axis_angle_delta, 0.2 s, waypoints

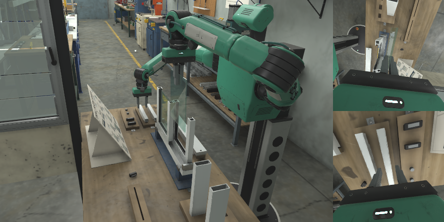R 500 -435 890, 0 0 -100, 100 1 0, 40. L 491 177 1263, 0 7 -100, 100 0 0, 4. Base. Camera 800 1012 1577, -27 -86 -44, -96 29 2

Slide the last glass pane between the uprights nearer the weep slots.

right position: 0.0 -0.1 0.0; rotation: 0.80 -0.60 -0.01 0.1
left position: -2.7 -4.3 1.9; rotation: -0.55 -0.78 -0.29 0.1; gripper: 0.0
base: 0.0 0.0 0.0
